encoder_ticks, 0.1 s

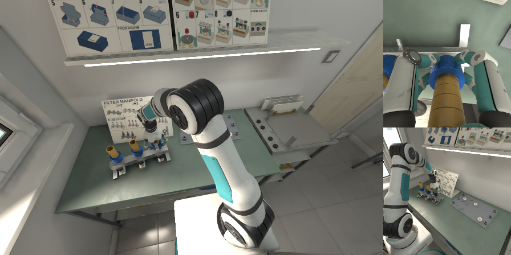R joints -33 33 100 0 47 166, 522 299 115, 0 0 -100, -69 -72 0, 53, tips 0 -35 147, 33 -11 147, 21 28 147, -21 28 146, -33 -11 147. Torso joints 713. Base. Camera 20 175 817, 65 -12 -75, -18 -98 0
1675,2422,3187,2049,2578,3941,53,0,-35,147,33,-11,147,21,28,147,-21,28,146,-33,-11,147,713,0,0,2048

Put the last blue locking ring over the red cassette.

1675,2423,3186,2051,2581,3936,57,0,-37,147,35,-11,147,22,29,147,-21,29,146,-35,-11,147,713,0,0,2048
